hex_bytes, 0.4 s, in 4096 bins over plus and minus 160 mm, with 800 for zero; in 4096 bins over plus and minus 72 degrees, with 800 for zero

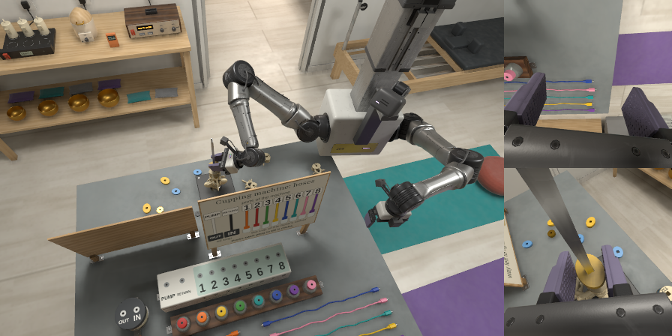R -94 1044 696, -88 45 13, 15 0 99, 34. L 504 976 431, 0 100 0, 100 0 6, 94. Base. Camera 1258, 5 84 54, 100 -5 0

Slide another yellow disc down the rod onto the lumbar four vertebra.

6A58078BC800800800BD4800800800800800800000800800800
